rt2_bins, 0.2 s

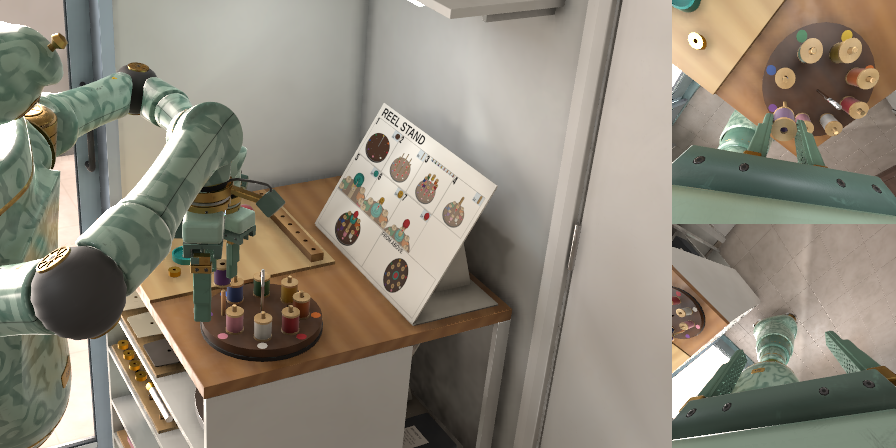R 376 -168 366, 0 0 -100, 0 -100 0, 110. L 376 288 123, 1 0 -100, 83 -56 0, 30. Base. Camera 453 -1327 1086, 6 88 -47, 100 -5 5

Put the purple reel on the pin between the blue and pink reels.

0 128 128 128 128 128 128 0 128 127 126 129 129 125 255 128 128 128
